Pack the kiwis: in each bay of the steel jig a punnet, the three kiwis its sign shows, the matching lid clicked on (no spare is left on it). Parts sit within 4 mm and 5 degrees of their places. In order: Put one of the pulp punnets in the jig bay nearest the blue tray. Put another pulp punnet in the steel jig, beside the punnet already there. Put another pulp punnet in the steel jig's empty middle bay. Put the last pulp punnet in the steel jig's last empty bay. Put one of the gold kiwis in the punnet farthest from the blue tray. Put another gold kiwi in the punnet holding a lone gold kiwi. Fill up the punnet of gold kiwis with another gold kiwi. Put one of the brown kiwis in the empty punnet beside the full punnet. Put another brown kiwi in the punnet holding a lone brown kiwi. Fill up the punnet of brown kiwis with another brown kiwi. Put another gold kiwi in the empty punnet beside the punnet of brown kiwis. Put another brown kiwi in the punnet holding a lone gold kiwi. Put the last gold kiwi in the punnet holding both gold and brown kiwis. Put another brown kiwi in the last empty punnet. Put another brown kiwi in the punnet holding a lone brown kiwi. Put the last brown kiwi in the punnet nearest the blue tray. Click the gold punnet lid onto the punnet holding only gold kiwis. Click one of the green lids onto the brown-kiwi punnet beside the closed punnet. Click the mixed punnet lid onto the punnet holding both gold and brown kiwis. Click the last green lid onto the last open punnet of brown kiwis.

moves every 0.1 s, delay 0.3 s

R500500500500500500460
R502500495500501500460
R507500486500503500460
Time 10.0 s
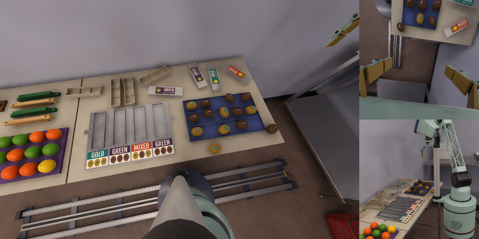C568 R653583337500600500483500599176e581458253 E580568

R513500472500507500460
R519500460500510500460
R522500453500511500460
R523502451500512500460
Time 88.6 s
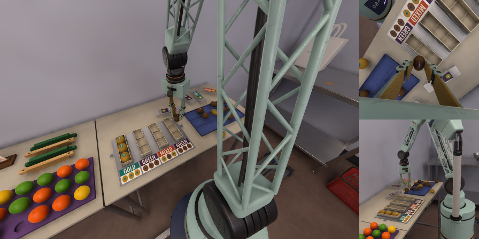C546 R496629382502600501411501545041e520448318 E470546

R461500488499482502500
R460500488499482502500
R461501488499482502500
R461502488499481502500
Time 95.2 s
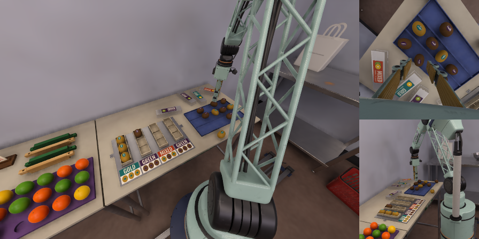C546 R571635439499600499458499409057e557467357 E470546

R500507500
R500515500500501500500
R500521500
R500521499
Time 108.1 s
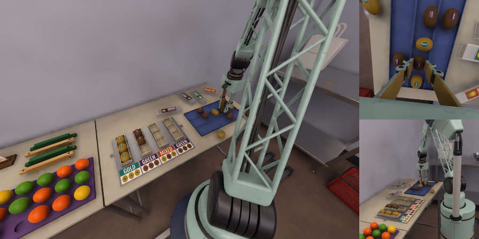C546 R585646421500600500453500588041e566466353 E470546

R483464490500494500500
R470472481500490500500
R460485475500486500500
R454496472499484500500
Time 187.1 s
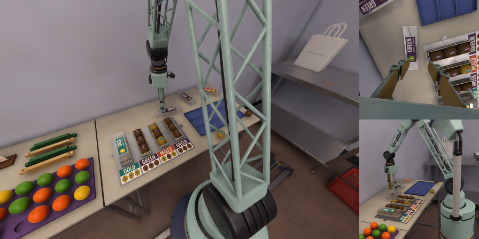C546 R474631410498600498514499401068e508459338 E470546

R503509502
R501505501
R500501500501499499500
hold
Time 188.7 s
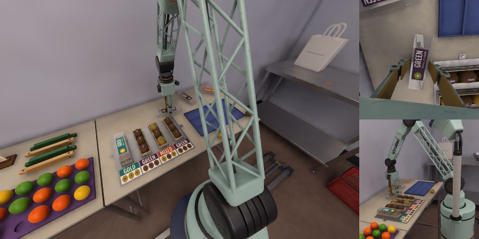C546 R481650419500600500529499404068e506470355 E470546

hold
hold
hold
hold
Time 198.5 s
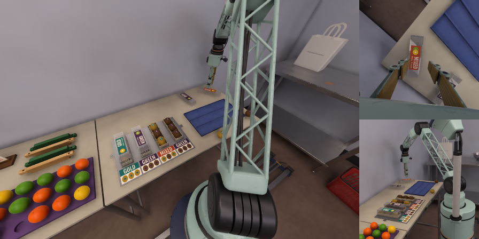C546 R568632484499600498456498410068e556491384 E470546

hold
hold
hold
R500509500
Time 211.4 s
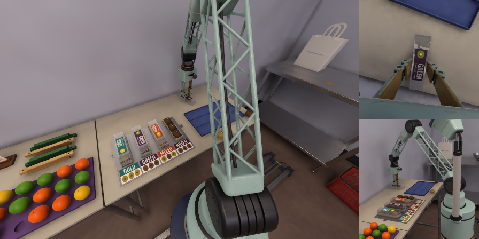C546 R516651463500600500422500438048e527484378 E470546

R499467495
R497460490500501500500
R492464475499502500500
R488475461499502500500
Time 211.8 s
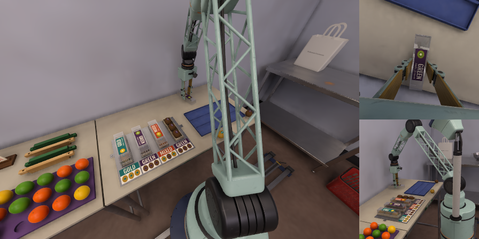C546 R516647462500600500422500438047e527482376 E470546

R485486454499502500500
R485492451499502500500
R485497451499503500500
R484498450498503500500
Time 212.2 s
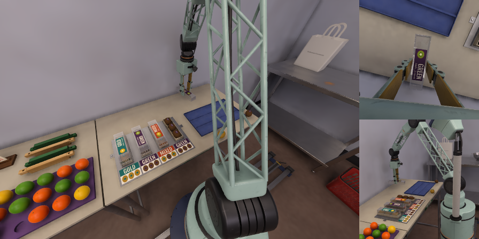C546 R513632452500600501420500439047e526471362 E470546

R485499450498502500500
R485500450498502500500
R485500450497503501500
R484500451497503501500
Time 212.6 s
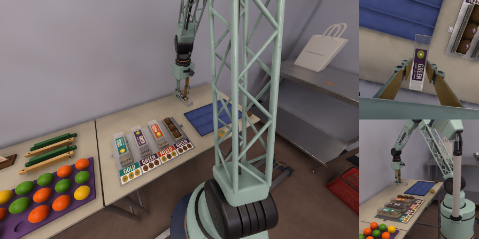C546 R506630431500600502418502443047e523461347 E470546

R485501451498502501500
R485501449498502500500
R485501450498502500500
R484502452497502501500
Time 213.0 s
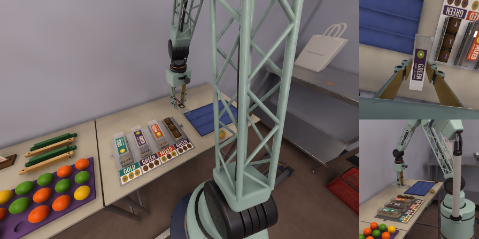C546 R499629409500600502416501446047e520455334 E470546

R486505457497502501500
R489509465498502501500
R494511478
R497511491
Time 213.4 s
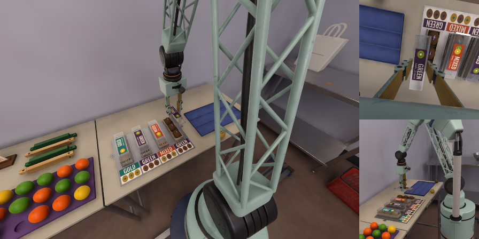C546 R493630387501600502414502449047e518450321 E470546

R499508498
R499504499
hold
hold
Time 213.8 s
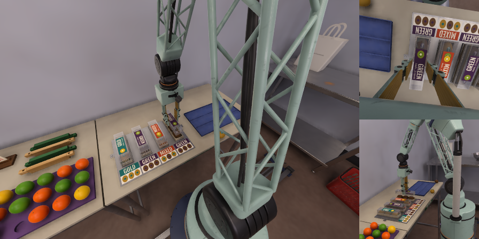C546 R490633377501600502413502451047e516449319 E470546

hold
R501507500
R501514499
R500517499
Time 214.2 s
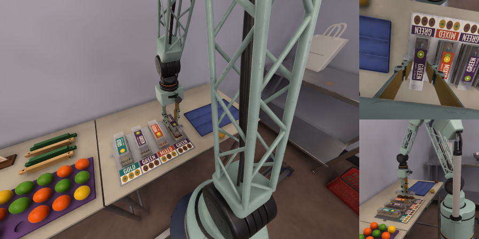C546 R489635376500600500413500451047e515450320 E470546

R500515499500500500506
R500511500
R500506500
R500503500
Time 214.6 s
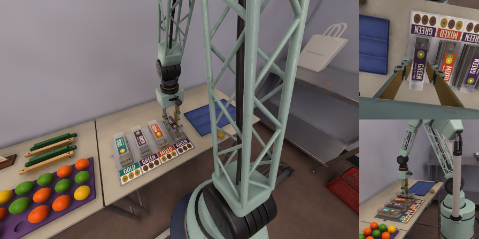C546 R489640376500600500413500451049e513452325 E470546

R500504500500500500490
R500505500
R500504500
R500503500
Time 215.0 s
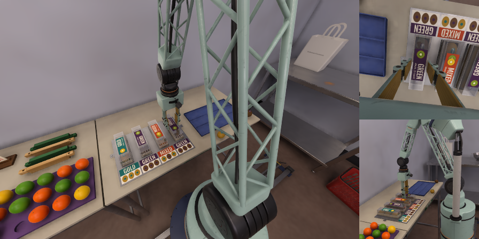C546 R489643376500600500413500451052e512453328 E470546

R500504500
R500505500
R500506500
R500507500
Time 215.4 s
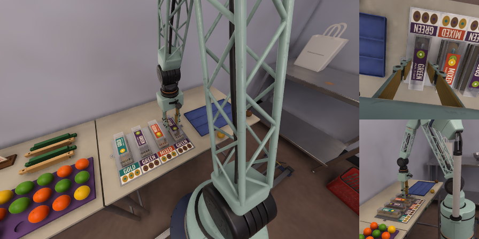C546 R489644376500600500413500451053e511454329 E470546

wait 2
R500503500
R500500500500500500514
hold
R500500500
R500499500
hold
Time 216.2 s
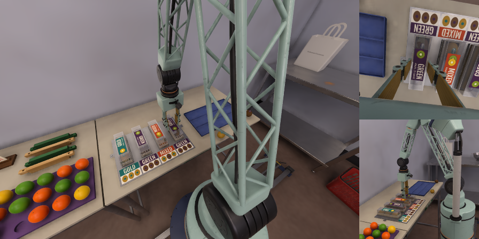C546 R489644376500600500413500451054e511454328 E470546

hold
hold
R500493500
R500484500500500500540
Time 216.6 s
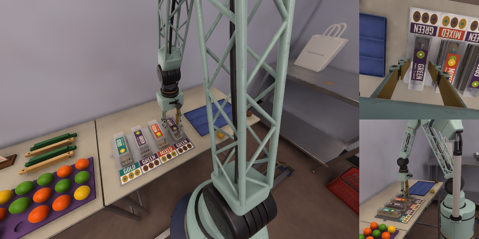C546 R490644376500600500413500451068e512454328 E470546

R500472500500500500540
R500463501500500500540
R500457501499500500540
R498455502499500500540
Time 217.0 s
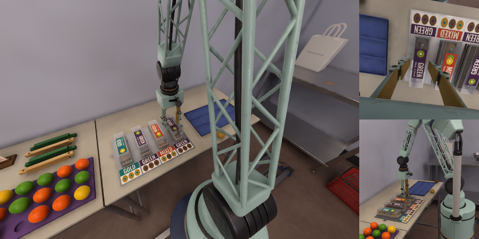C546 R490639376500600500413500451068e513452325 E470546

R497455504499500500531
R497456506
R495463509
R495471509
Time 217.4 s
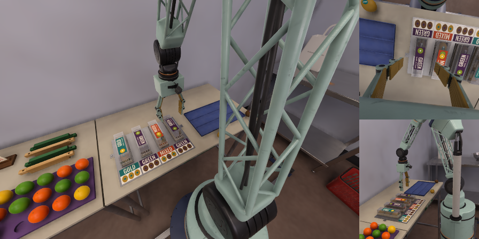C546 R489620377500600500413500451121e520445309 E470546

R495481508
R497489506
R498496504
hold
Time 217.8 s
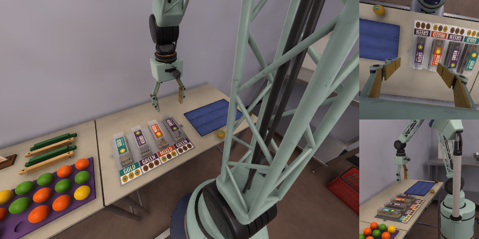C546 R487604380500600500413500451130e525443300 E470546

hold
R500500500
hold
hold
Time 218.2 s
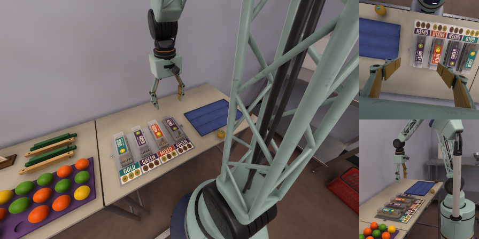C546 R487603381500600500413500451130e525442299 E470546

hold
hold
hold
hold
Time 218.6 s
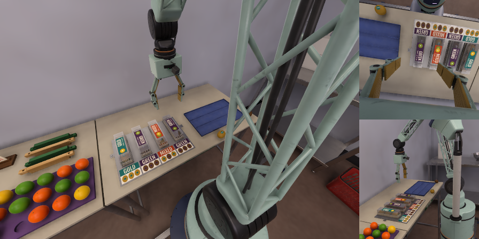C546 R487603382500600500413500451130e525442299 E470546

hold
hold
hold
hold
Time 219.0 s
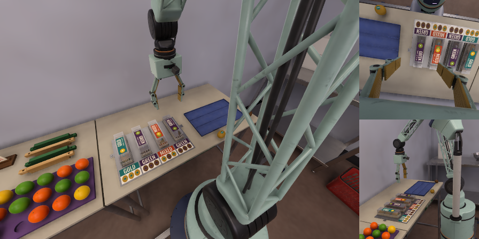C546 R487603382500600500413500451130e525442299 E470546

done
